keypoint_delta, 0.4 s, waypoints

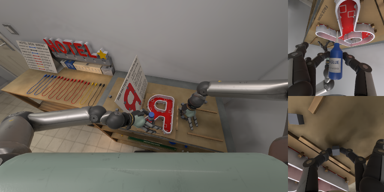R 295 691 294, 0 100 0, 54 0 -84, 18, tips 0 -19 145, 23 101 131, 0 17 147, -23 99 132. L 41 558 227, 71 63 30, -38 -1 92, 27, tips 0 24 144, 23 -78 145, 0 -21 146, -23 -78 145. Base. Head 0 55. Camera 729, 0 82 57, 100 0 0

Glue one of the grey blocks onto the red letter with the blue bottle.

R480435490507501499495501503t500501499m500498499r500503497 L500500499506501487494500515t500492498i500500500m500513495 B500500500
